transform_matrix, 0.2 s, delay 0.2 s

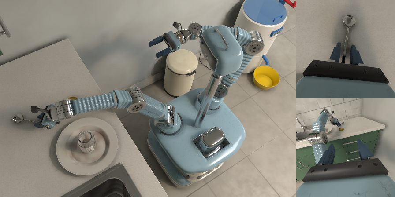R 264 157 1019, 10 98 -14, 99 -10 0, 70. L 234 796 928, 46 54 -71, 76 -65 0, 31. Camera -508 706 2098, 43 -29 -85, -53 -85 2
right matrix: 0.017 0.994 0.103 0.264 0.138 -0.105 0.985 0.157 0.990 -0.003 -0.139 1.019; gripper: 0.070
left matrix: 0.459 0.761 0.459 0.234 0.541 -0.649 0.535 0.796 0.705 0.003 -0.709 0.928; gripper: 0.031

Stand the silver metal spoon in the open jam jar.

right matrix: 0.017 0.994 0.103 0.264 0.137 -0.105 0.985 0.157 0.990 -0.003 -0.138 1.019
left matrix: 0.459 0.761 0.459 0.234 0.541 -0.649 0.535 0.796 0.705 0.002 -0.709 0.928; gripper: 0.003
